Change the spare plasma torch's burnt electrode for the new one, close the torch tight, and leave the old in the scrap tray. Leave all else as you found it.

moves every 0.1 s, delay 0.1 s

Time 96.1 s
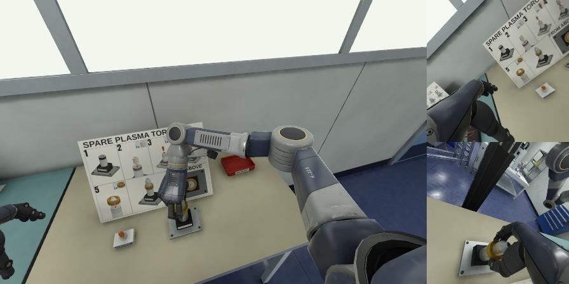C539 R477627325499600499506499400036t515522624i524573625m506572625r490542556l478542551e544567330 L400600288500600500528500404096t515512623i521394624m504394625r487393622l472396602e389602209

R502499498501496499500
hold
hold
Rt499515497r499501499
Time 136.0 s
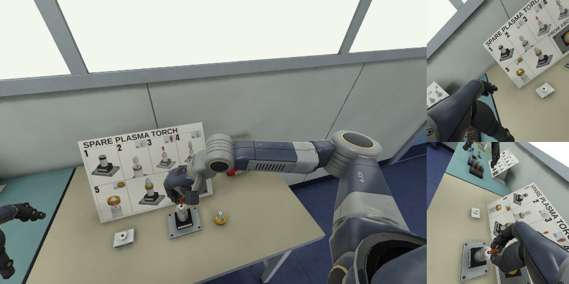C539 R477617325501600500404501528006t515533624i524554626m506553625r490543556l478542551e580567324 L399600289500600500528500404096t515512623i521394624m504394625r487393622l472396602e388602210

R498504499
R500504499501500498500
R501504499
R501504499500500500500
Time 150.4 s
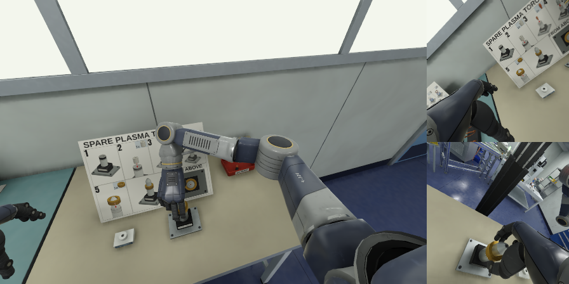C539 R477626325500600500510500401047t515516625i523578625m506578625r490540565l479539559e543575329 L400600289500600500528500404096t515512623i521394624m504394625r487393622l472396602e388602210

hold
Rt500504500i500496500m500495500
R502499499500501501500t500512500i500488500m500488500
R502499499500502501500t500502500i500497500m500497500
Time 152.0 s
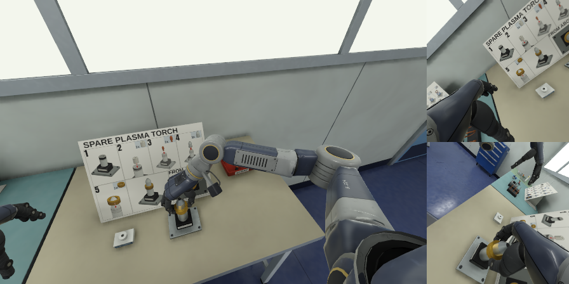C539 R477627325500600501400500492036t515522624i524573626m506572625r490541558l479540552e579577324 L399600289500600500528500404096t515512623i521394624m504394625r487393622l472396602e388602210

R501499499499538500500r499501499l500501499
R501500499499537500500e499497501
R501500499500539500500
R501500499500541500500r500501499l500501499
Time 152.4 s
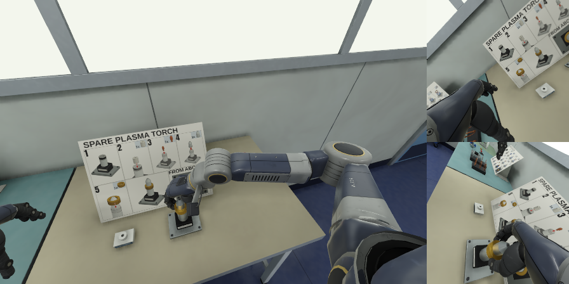C539 R477627325500600500412500548036t515522624i524573626m506572625r490541557l478541551e580575324 L399600289500600500528500404096t515512623i521394624m504394625r487393622l472396602e388602210

R501500499500543500500
R501500500500547500500e459509511
R501500500499551499500
R501500500499553499500
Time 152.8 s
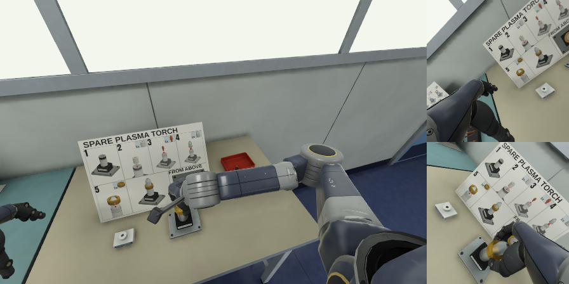C539 R477626325499600499466500594036t515522624i524573626m506572625r490542556l478542551e563580328 L399600289500600500528500404096t515512623i521394624m504394625r487393622l472396602e388601210

R501501499500553499500e439502504
R501501499500553499500e443479505
R501501499499553499500e447468502
R501500499499553499500e455464499
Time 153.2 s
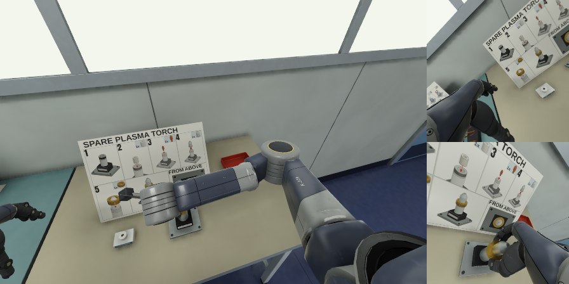C539 R477626325499600500544500590036t515522624i524572625m506572625r490542556l478542551e540574329 L399600289500600500528500404096t515512623i521394624m504394625r487393622l472396602e388601210

R502500499499548499500e463466496
R502500499499529499500e478480496
R502499499499510499500
hold
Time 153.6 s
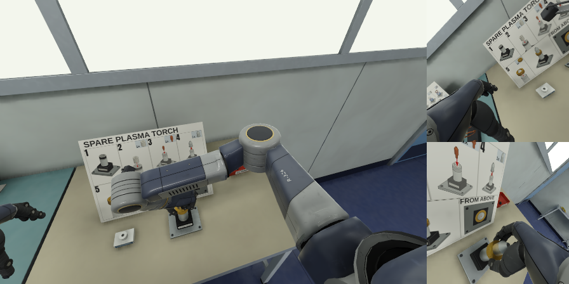C539 R477626325500600501572500569036t515522624i524572625m506572625r490542556l478542551e530565328 L400600289500600500528500404096t515512623i521394624m504394625r487393622l472396602e388602210

hold
R501500499500498500500t501511498i499494499m500496499r500501500e499494500
R501500499500495500500t500503500i500498500m500499500r500501500e501489501
R501500499500487500500t500499500i500501500m500501500r500499500e504480501
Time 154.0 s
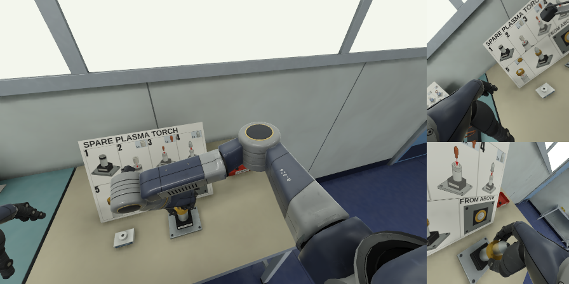C539 R477626325500600501568500573037t516521625i523573626m506572625r490543556l478542551e530563328 L400600289500600500528500404096t515512623i521394624m504394625r487393622l472396602e388601210

R501500500500476500500t499498500i500502500m500502500r500499500e508473501
R501500500500464500500t499497500i500503500m500504500e520473503
R501499500500455501500t499496500i500504500m500504500
R502499499500451500500i500503500
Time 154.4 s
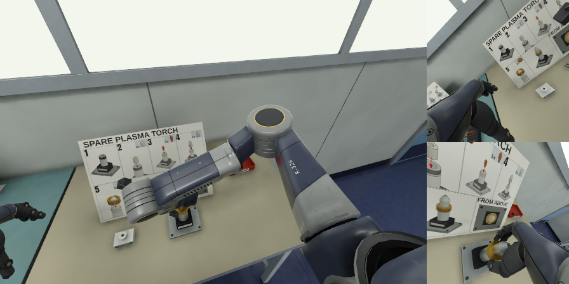C539 R477626325500600500526500597044t515517625i523576626m506576625r490542556l478542551e538552329 L400600289500600500528500404096t515512623i521394624m504394625r487393622l472396602e388601210

R502498499500450500500i500501500r500500503l500498504
R501499499500450501500r500499503l500499503e550490499
R501499500500450501500m501500500r500499507l501498505
R501499500500450501500l500500503e550488491
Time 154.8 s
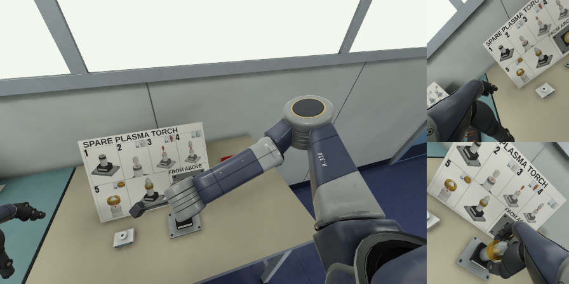C539 R477627325501600500452501588047t515516625i523578626m506577625r490541560l478540554e559548329 L399600289500600500528500404096t515512623i521394624m504394625r487393622l472396602e388602210

R501499500501452501500l500500503
R501498500500461501500t500501500r500500502l500500502e526483489
R500498501500470501500r500500502
R500498501500475501500r500500502
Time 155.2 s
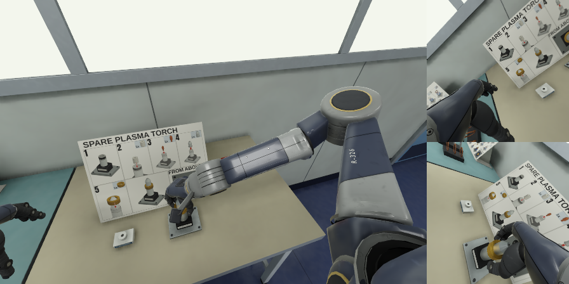C539 R477626325501600500408501540046t515516625i523578626m507577625r490540565l478540558e571541325 L399600289500600500528500404096t515512623i521394624m504394625r487393622l472396602e388601210

R501499501500476501500l501500501
R500499501500476501500
R501499501500477501500
R501500500500477500500l500499501
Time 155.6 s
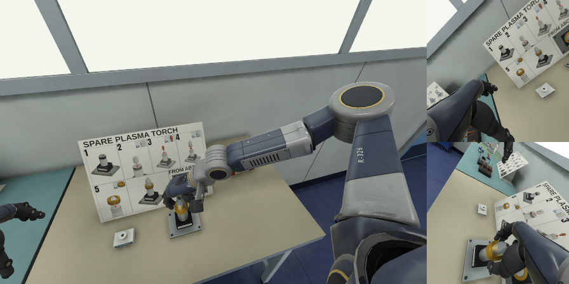C539 R477626325500600500400500506046t515516625i523578626m507577625r490540566l479540559e575543324 L399600289500600500528500404096t515512623i521394624m504394625r487393622l472396602e388601210

R501500499501476500500
R501499498501471500500
R501499499500464500500e492539506
R501500499500459500500
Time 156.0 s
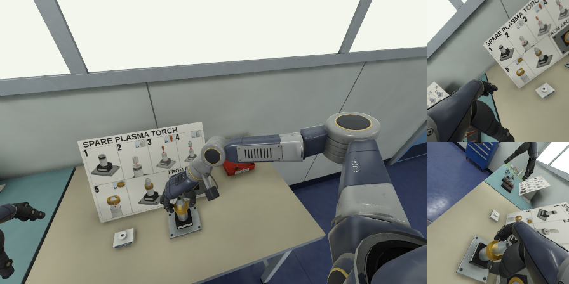C539 R477626325500600500406500466046t515516625i523578626m507577625r490540566l479539559e576561326 L399600289500600500528500404096t515512623i521394624m504394625r487393622l472396602e388602210

R500501499501455500500e469524509
R500501499501451500500e458514510
R500500499500450500500e451506509
R501499499501450500500
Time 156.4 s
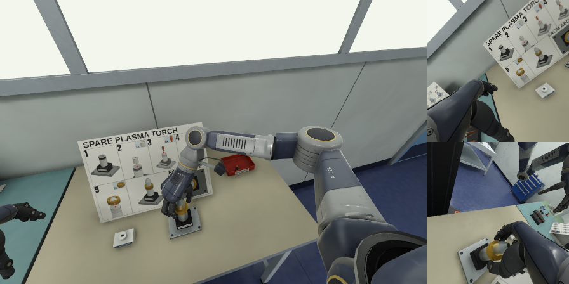C539 R477626325500600500452499412046t515516625i523578626m507577625r490540566l479539559e560568330 L399600289500600500528500404096t515512623i521394624m504394625r487393622l472396602e388602210

R501499499501450500500e447495503
R501500499501456499500
R501499499501475499500
R501499500501492500500
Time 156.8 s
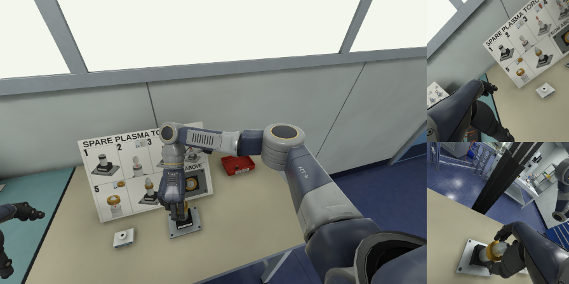C539 R477626325500600499510499400046t515516625i523578626m507577625r490540566l479539559e543567330 L400600289500600500528500404096t515512623i521394624m504394625r487393622l472396602e388601210

hold
R502500500
hold
Re500507499
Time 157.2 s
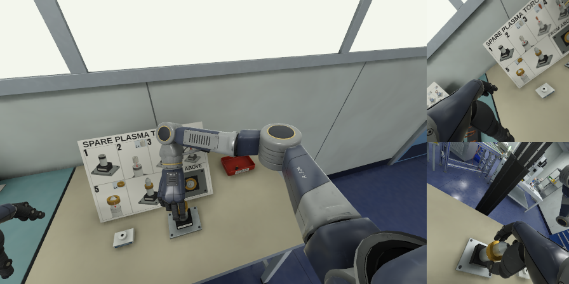C539 R477626325499600500510500401046t515516625i523578626m507577625r490540566l479539559e543567330 L400600289500600500528500404096t515512623i521394624m504394625r487393622l472396602e388601210

Re499512499
Rt500504500i500496500m500497500e499512499
Rt500512500i500488500m500489500
R501499500501501499500t500504499i500498499m500498500
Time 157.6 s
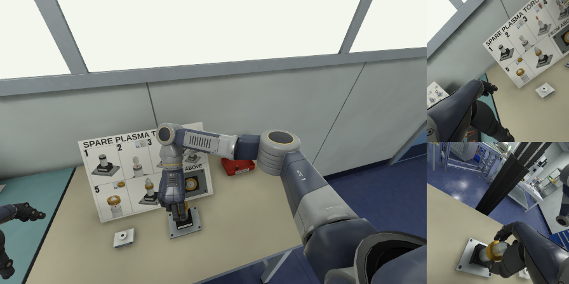C539 R477626325499600500510500400038t515520625i524573626m507573625r490540566l479539559e543571330 L400600289500600500528500404096t515512623i521394624m504394625r487393622l472396602e388602210

R501499499501502499500t501508498i500498499m500498499r500500498l500500498
R501500499500502500500t501514496i499496498m499496497r500500497l501500497
R502499499500503501500t501515497i499494499m499494498r500500497
R501499499500507501500t501516497i499493499m500493498r500500497l501501497
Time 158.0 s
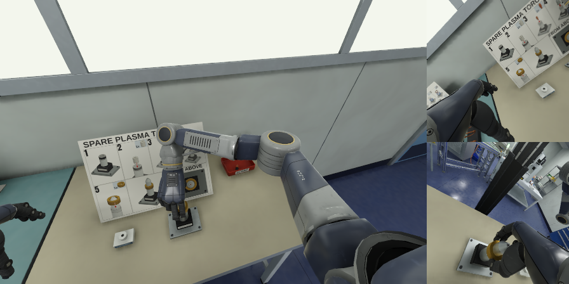C539 R477626325500600500506500400036t515522624i524572625m506573624r490540563l479539557e544571330 L400600289500600500528500404096t515512623i521394624m504394625r487393622l472396602e388601210

R501499499500523500500r500500497e521501501
R501499499500541500500t502515497i499492499m500492498r500500497l500500498
R502499499500550500500r500500497l500500498
R502499500500552501500l500500498
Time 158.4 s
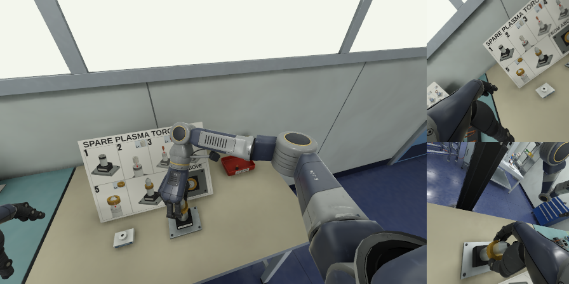C539 R477626325501600501455501411036t515522624i524572625m507573625r490540560l479540554e559574329 L400600289500600500528500404096t515512623i521394624m504394625r487393622l472396602e388601210

R501499500500553501500r500501497l500501498e547503490
R501499500500552501500
R501499500500547501500e533486491
R501499500499541501500r499501499l500501499
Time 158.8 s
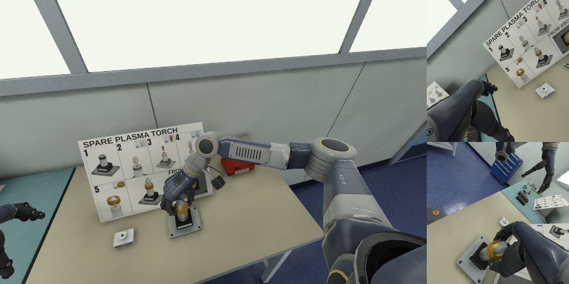C539 R477627325500600501406501467036t515522624i524572625m507573625r490541557l479541552e577572326 L399600289500600500528500404096t515512623i521394624m504394625r487393622l472396602e388602210

R501499500500537500500
R501499500500535500500e504466500
R501499500500533500500r500501499
R501499499500532500500
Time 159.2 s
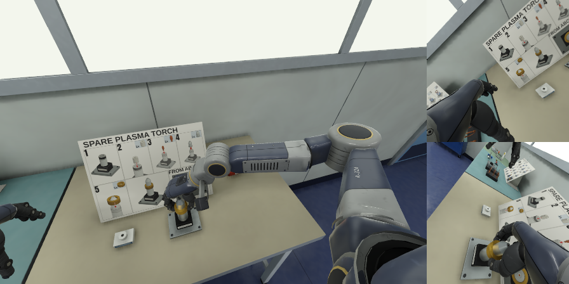C539 R477626325501600501402501519036t515522624i524572625m507573625r490542556l478541551e579559325 L399600289500600500528500404096t515512623i521394624m504394625r487393622l472396602e388601210

R501500499499534500500
R501500500499537500500
R501499500500541500500
R501500500501546500500e461511510
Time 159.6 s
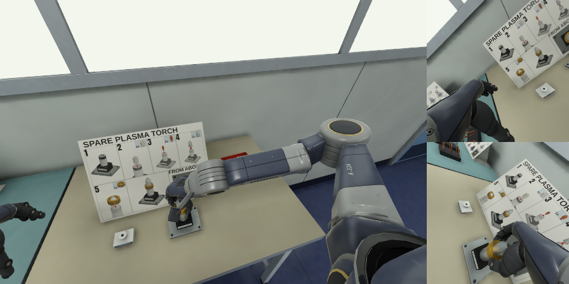C539 R477626325500600500427501568036t515522624i524572625m507573625r490542556l478541551e572562328 L399600289500600500528500404096t515512623i521394624m504394625r487393622l472396602e388601210

R501500500500550500500
R501500500500553500500e442513507
R501500500500553499500e442512503
R502501499500553499500e444498499
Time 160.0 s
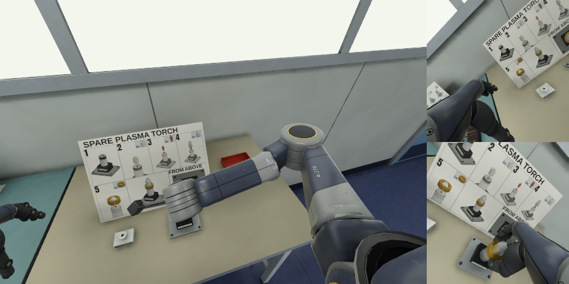C539 R477626325499600500495500600036t515521624i524572625m506572625r490542556l478541551e549568331 L399600289500600500528500404096t515512623i521394624m504394625r487393622l472396602e388602210

R502501499499553499500e447477496
R502500499499553499500e453466492
R502500499500547499500e462470490
R502500499500528500500e479484493
